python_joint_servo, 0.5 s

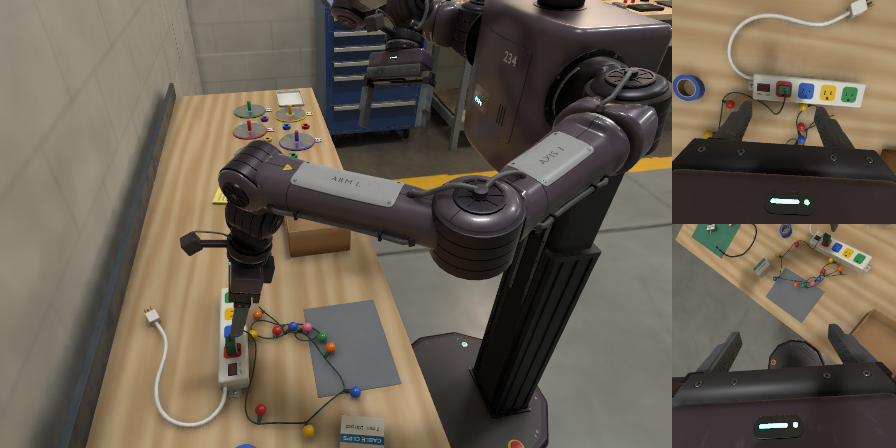R joints 93 43 -52 145 -84 10 -22, 322 -13 383, 26 52 -82, 65 -71 -25, 110. L joints 79 31 -82 71 -76 -18 126, 631 172 148, 26 -2 -96, 0 -100 2, 79. Torso joints 829. Camera 557 710 729, -14 -78 -61, -98 18 0
right.servo_j([1.615, 0.749, -0.913, 2.523, -1.462, 0.178, -0.378])
right.gripper.move(0.110)
left.servo_j([1.380, 0.536, -1.430, 1.236, -1.328, -0.322, 2.205])
left.gripper.move(0.079)
torso.move(0.829)

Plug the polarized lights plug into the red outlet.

right.servo_j([1.614, 0.748, -0.916, 2.521, -1.462, 0.175, -0.379])
left.servo_j([1.433, 0.604, -1.469, 1.374, -1.319, -0.307, 2.276])
left.gripper.move(0.080)
